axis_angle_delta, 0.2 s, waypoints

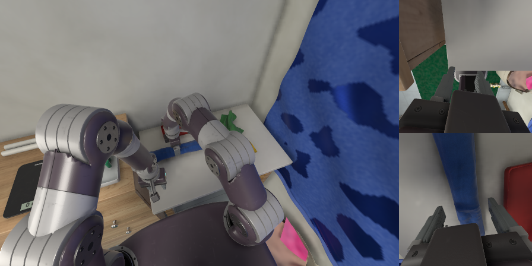R 530 -75 70, 9 -1 -100, 100 -2 9, 87. L 313 51 132, 1 0 -100, -19 -98 0, 42. Base. Head -20 52. Camera 13 -26 829, 58 -21 -79, -34 -94 0

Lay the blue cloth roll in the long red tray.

right position: -0.1 0.6 -0.1; rotation: 0.35 -0.69 0.64 0.7; gripper: 9.0
left position: -2.0 0.1 0.0; rotation: -0.05 0.06 1.00 5.0
base: 0.0 0.0 0.0
